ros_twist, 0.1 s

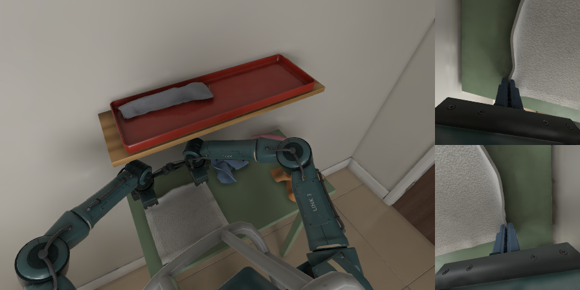R 570 -112 33, 11 0 -99, 99 1 11, 3. L 564 68 34, 11 1 -99, -99 -1 -11, 4. Base. Camera 53 44 836, 60 -29 -75, -44 -90 -1

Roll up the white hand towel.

right_twist: {linear: {x: -0.117, y: -0.002, z: 0.037}, angular: {x: -0.03, y: -0.68, z: 0.00}}
right_gripper: {position: 0.003}
left_twist: {linear: {x: -0.112, y: 0.004, z: 0.039}, angular: {x: -0.03, y: -0.62, z: 0.01}}
left_gripper: {position: 0.004}
cmd_vel: {linear: {x: 0.000, y: 0.000}, angular: {z: 0.00}}
